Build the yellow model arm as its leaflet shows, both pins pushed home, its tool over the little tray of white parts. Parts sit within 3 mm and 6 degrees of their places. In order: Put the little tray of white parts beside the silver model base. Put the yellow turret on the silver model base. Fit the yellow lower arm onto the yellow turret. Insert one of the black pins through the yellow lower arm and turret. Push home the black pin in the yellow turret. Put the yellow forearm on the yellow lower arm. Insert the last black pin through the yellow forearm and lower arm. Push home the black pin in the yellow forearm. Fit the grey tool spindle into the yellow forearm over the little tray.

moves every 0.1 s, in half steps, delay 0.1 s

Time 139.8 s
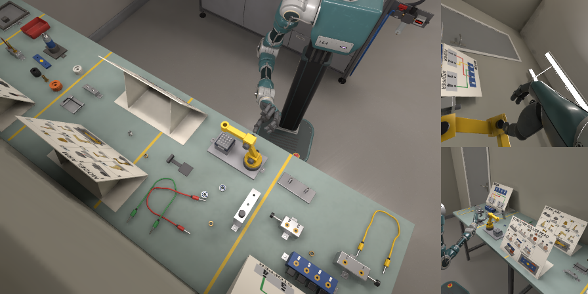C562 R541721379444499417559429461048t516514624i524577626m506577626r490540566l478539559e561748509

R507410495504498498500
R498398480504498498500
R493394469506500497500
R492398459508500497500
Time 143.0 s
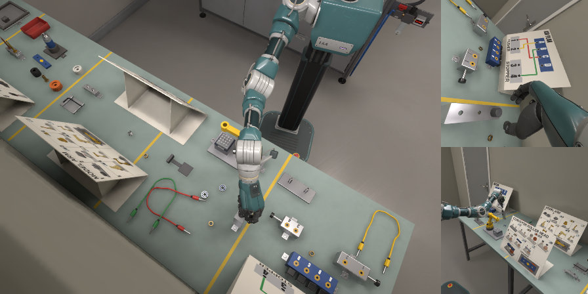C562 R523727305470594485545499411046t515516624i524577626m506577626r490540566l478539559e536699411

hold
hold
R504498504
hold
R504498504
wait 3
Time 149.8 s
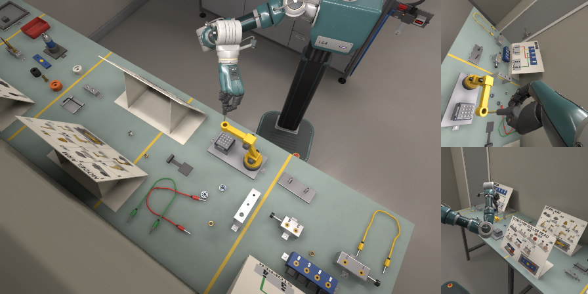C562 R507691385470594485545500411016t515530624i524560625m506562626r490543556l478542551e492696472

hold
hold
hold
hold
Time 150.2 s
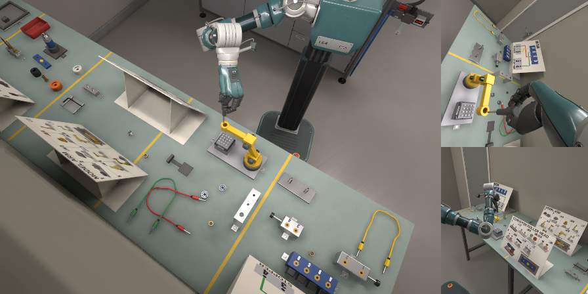C562 R506692384469594485545501411016t515530624i524560625m506562626r490543556l478542551e492697472

hold
R506502501500500498500
R508506501
R508516499500500496500
R508526499
R506538499
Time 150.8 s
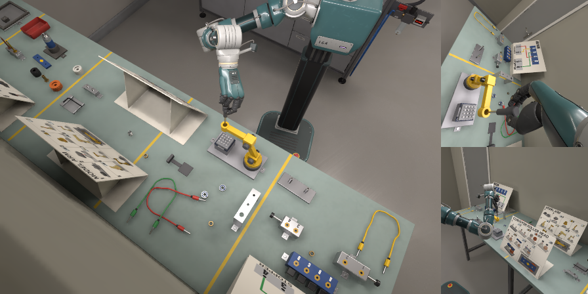C562 R507695384471595485545500411016t515530624i524560625m506562626r490543556l478542551e493697473

R504542500
R504542502
R504538502
R504530500
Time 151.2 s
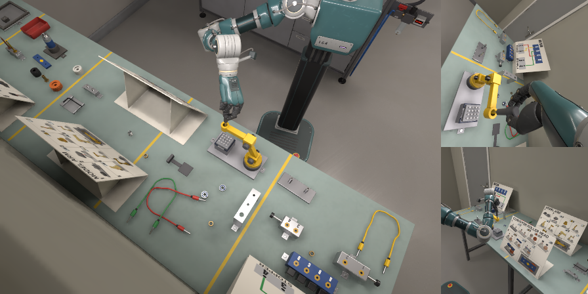C562 R508703384471595485545500411016t515530624i524560625m506562626r490543556l478542551e494701477

R502520500
hold
hold
R504498502
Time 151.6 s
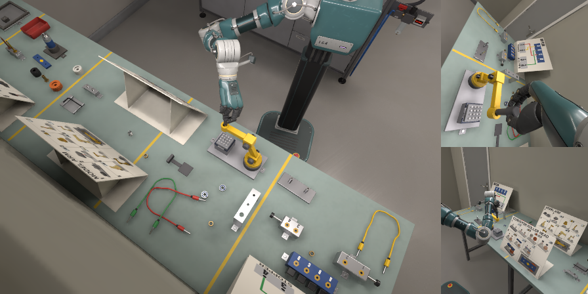C562 R507707384471595485545500411016t515530624i524560625m506562626r490543556l478542551e494702479

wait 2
R502498500502502500500
R502500500
R502502500502502500500
R504506502
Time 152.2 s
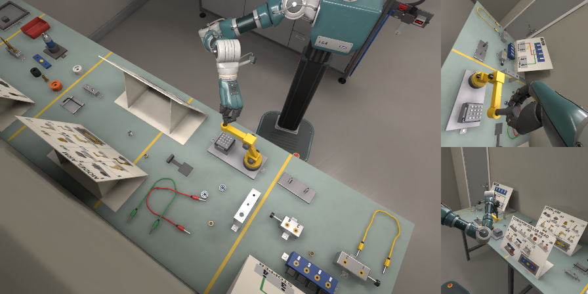C562 R507707384471595486544501410016t515530624i524560625m506562626r490543556l478542551e494702478

R504508502
R504510500
R502510500
R504510500t502514496i499496499m499492496
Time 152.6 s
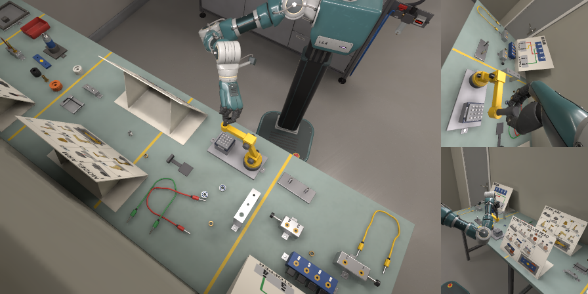C562 R507709384471595487544501410016t515530624i524559625m506562626r490543556l478542551e494703479

R504510502
R504508502
R504508502
R504510500
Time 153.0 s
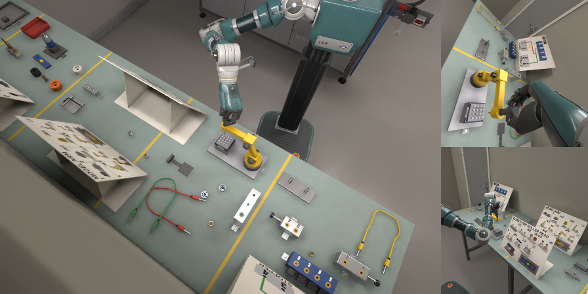C562 R507711384471595487544501410016t516530624i524560625m506561625r490543556l478542551e495704480

R504510500
R502510500
R502510500
R504510500t500513496m500493497
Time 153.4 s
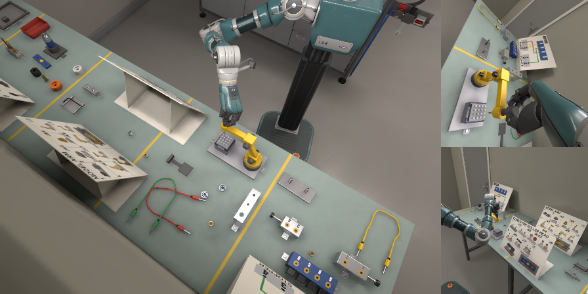C562 R507713384471595487544501410016t516530624i524560625m505561625r490543556l478542551e495704481

R504510502
R504510502
R504510502
R504508500
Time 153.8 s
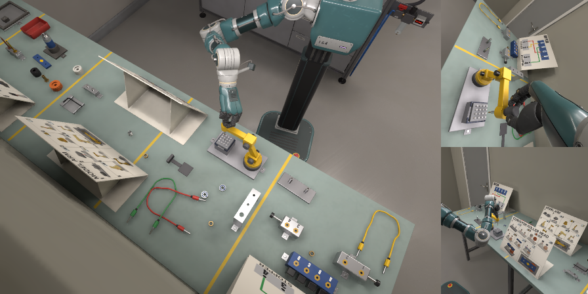C562 R507716384471595487544501410016t516530624i524560625m506562625r490543556l478542551e495705482

R504510500
R504510500
R504508500
hold
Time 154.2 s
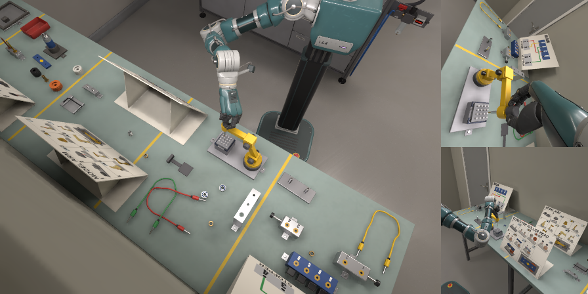C562 R507718384471595487544501410016t516530624i524560625m506562625r490543556l478542551e496706483

Rt500516495i499495498m500492497
Rt501518494i498494497m500491496
Rt501520493i498493497m500490495
Rt501515496i499495499m500492497
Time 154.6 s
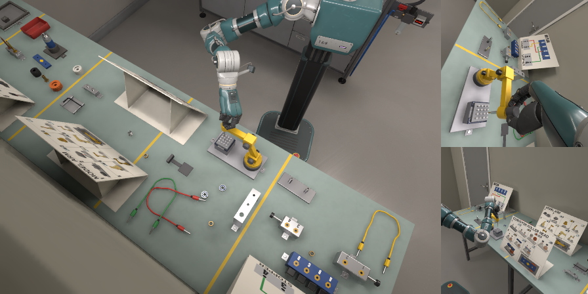C562 R507718384471595487544501410015t515530624i524559625m506562625r490543556l478542551e496706483

Rt500505499i500498500m500497499
Rt500499500i501500500m500501500
Rt500499500i500502500m500501500
Rt500499500i500503500m500502500
